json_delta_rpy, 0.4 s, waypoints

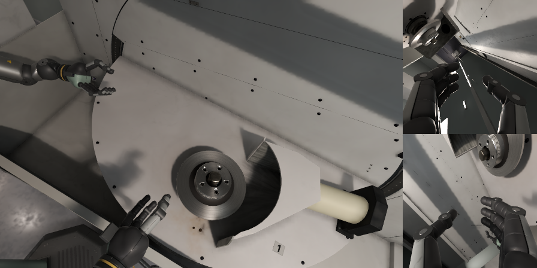R 576 26 333, 68 66 -31, -49 9 -87, 45, tips 0 -34 144, 23 29 146, 0 29 146, -23 29 146. L 500 496 272, 84 -52 15, 29 67 68, 44, tips 0 34 144, 23 -29 146, 0 -29 146, -23 -29 146. Camera 561 -96 893, 27 44 -86, 94 -29 15

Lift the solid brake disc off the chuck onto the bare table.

{"right": {"position": {"x": 20.4, "y": -16.2, "z": -42.8}, "rotation": {"roll": 19.0, "pitch": 26.7, "yaw": -11.3}, "thumb": {"thumb_x": 0.0, "thumb_y": 1.4, "thumb_z": 0.5}, "index": {"index_x": 0.0, "index_y": 2.0, "index_z": 0.5}, "middle": {"middle_x": 0.0, "middle_y": 2.0, "middle_z": 0.5}, "ring": {"ring_x": 0.0, "ring_y": 2.0, "ring_z": 0.5}}, "left": {"position": {"x": 53.1, "y": -23.3, "z": -16.4}, "rotation": {"roll": -32.8, "pitch": 18.6, "yaw": -9.7}, "grip": 0.36, "thumb": {"thumb_x": 0.0, "thumb_y": -1.3, "thumb_z": 0.5}, "index": {"index_x": 0.0, "index_y": -2.3, "index_z": 0.8}, "middle": {"middle_x": 0.0, "middle_y": -2.3, "middle_z": 0.8}, "ring": {"ring_x": 0.0, "ring_y": -2.3, "ring_z": 0.8}}}
